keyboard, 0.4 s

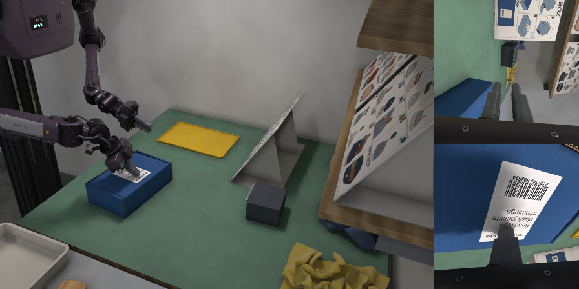R -252 726 1037, 47 86 19, 8 -26 96, 0. L -243 668 1263, 85 26 -47, 22 -97 -12, 14. Base. Camera 823, 2 50 86, 100 -4 0

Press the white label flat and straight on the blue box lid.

R> a20 f2 w12 L> d15 r5 w19
